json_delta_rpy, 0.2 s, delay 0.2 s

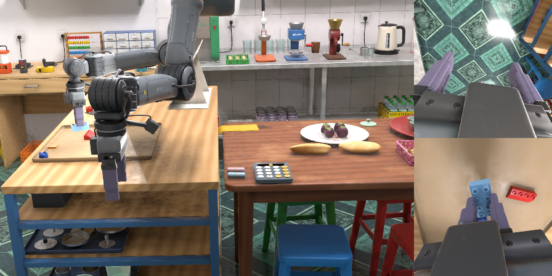R 497 -120 950, 0 0 -100, 37 -93 0, 25. L 203 737 1051, 0 0 -100, 0 -100 0, 94. Base. Camera -27 1858 1527, 2 -95 -31, -100 -1 -3

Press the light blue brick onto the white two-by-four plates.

{"right": {"position": {"x": -4.0, "y": -47.3, "z": 6.4}, "rotation": {"roll": -0.1, "pitch": -0.4, "yaw": 3.6}, "grip": 0.00}}
